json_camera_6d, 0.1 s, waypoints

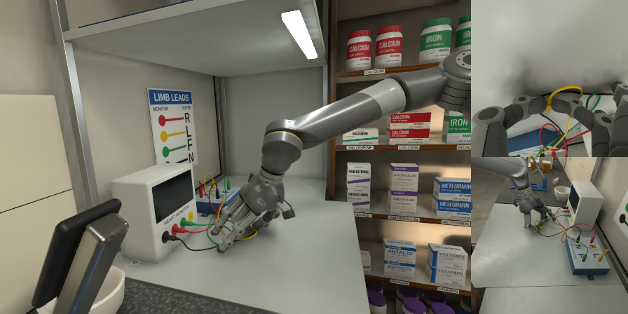R 43 202 709, -23 85 47, -84 7 -54, 6, tips 0 -16 158, 30 108 169, 0 13 159, -30 95 176. Base. Camera 352, -6 -98 -19
{"arm": {"position": [0.043, 0.202, 0.709], "rotation": [0.489, 0.522, -0.699, -0.840, 0.068, -0.538], "gripper": 0.006, "thumb": [0.000, -0.016, 0.158], "index": [0.030, 0.108, 0.169], "middle": [0.000, 0.013, 0.159], "ring": [-0.030, 0.095, 0.176]}, "base": [0.000, 0.000, 0.000]}

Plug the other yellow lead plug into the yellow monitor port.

{"arm": {"position": [0.033, 0.161, 0.702], "rotation": [0.497, 0.525, -0.691, -0.835, 0.073, -0.545], "gripper": 0.000, "thumb": [0.000, -0.008, 0.153], "index": [0.030, 0.097, 0.175], "middle": [0.000, 0.001, 0.153], "ring": [-0.030, 0.095, 0.176]}, "base": [0.000, 0.000, 0.000]}
